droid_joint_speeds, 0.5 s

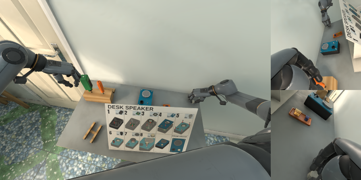R joints 16 67 -55 47 -34 56 63, 446 -501 20, 0 -1 -100, 52 86 0, 12, tips 17 32 123, 25 60 125, 6 60 125, -13 40 62. L joints 25 61 -15 118 92 -79 -32, 506 202 314, 0 0 -100, -25 97 0, 5, tips 17 -36 124, 24 -58 125, 6 -58 124, -13 -40 67. Torso joints 769. Base. Head -11 54. Camera 121 -14 733, 57 -12 -81, -20 -98 0

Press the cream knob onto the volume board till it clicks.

[-0.03, 0.10, 0.03, 0.13, 0.00, -0.02, 0.06, 1.00, 0.000, 0.000, 0.000, 0.000, 0.000, 0.000, 0.000, 0.000, 0.000, 0.000, 0.002, -0.007, 0.00, 0.00, 0.00, 0.00, 0.00, 0.00, 0.00, 0.94, 0.000, 0.000, 0.000, 0.000, 0.000, 0.000, 0.000, 0.000, 0.000, 0.000, 0.000, 0.000, 0.000, 0.000, 0.000, 0.000, 0.00, 0.00]
